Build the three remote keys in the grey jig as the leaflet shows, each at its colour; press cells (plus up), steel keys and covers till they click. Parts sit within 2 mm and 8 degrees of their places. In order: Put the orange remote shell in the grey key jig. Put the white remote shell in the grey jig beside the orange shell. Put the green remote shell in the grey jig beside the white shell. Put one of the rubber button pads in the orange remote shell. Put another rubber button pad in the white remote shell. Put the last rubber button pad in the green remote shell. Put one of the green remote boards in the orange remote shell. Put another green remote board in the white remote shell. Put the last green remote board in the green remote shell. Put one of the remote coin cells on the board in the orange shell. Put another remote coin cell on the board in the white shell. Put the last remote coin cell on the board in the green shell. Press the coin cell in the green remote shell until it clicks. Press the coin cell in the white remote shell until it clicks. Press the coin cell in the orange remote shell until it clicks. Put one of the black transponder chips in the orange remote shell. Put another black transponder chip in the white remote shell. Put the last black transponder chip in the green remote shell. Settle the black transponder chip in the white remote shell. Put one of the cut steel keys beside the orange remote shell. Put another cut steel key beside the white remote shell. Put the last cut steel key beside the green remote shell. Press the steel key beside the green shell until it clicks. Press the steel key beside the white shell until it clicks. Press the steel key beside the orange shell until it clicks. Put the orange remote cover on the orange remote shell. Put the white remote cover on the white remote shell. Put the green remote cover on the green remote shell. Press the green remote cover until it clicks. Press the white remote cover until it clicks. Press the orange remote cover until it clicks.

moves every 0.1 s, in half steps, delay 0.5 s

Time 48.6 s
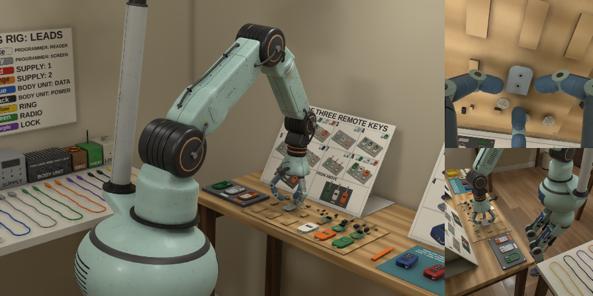C517 R554685703495600497461501592040t500472632i524514633m476514632e524559658

R502518499
R500518500
R500516500
R500512500
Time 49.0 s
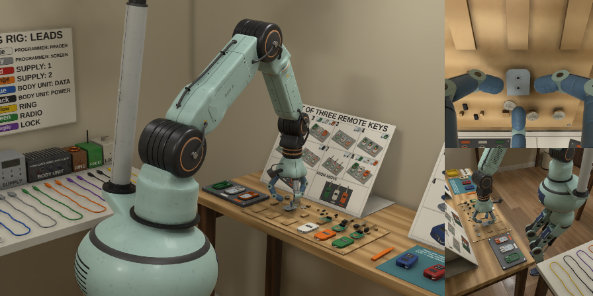C517 R553686703500600500478500598040t500472632i524514633m476514632e522556657

R500508500
hold
hold
hold
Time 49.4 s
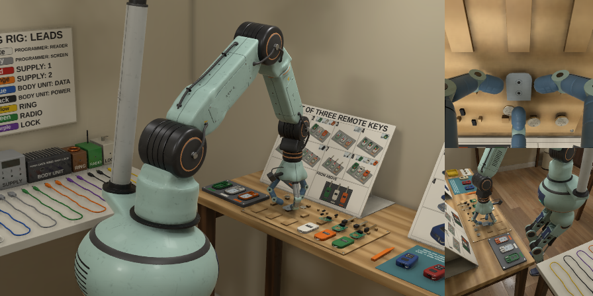C517 R553689703500600500478500597040t500472632i524514633m476514632e523558657

Rt500505500i495498500m504498500
hold
Ri495498500m504498500
Rt500498500i499499500m501500500
Rt500500499i498498498m502499499
hold
